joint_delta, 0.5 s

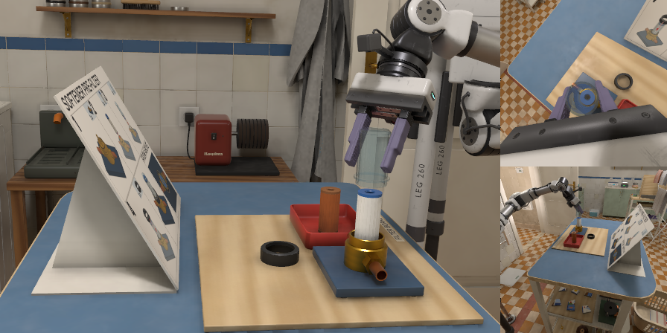R joints -42 106 70 99 -82 -84 130, 833 -103 182, 57 -10 -82, -17 -99 0, 43. Torso joints 511. Base. Camera 1633 107 371, -87 -43 -24, -45 89 3

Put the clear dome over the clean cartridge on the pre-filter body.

R494473522527530516484492 B500500500
